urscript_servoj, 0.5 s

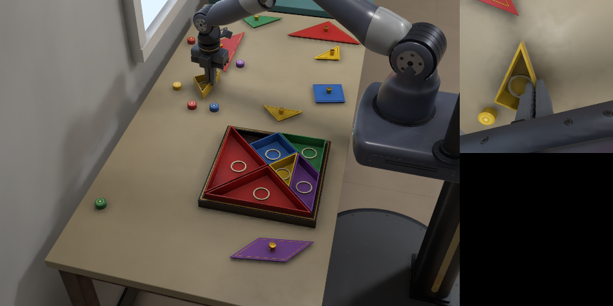R joints 14 74 48 0 57 84, 652 -153 34, 0 0 -100, -99 14 0, 3. Torso joints 582. Base. Camera 164 1215 1075, 22 -70 -68, -96 -28 -2
servoj([0.2519, 1.2985, 0.8400, -0.0040, 1.0006, 1.4595])
rq_move(247)
set_torso([0.582])
set_base([0.000, 0.000, 0.0000])

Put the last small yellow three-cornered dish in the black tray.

servoj([0.2479, 1.2431, 0.8826, -0.0041, 1.0131, 1.4330])
rq_move(255)
